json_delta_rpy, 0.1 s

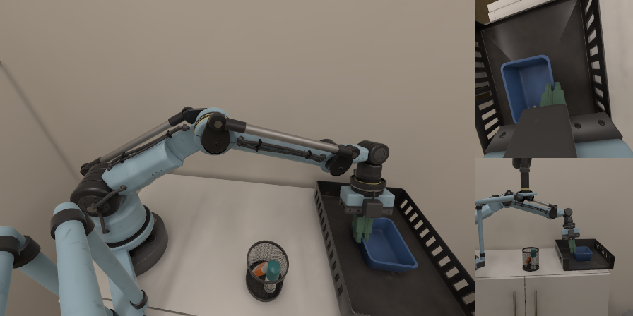R 460 -335 843, -16 -32 -93, -70 70 -12, 4. Camera 52 -370 1282, 48 65 -59, 80 -60 0

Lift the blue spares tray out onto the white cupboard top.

{"arm": {"grip": 0.01}}
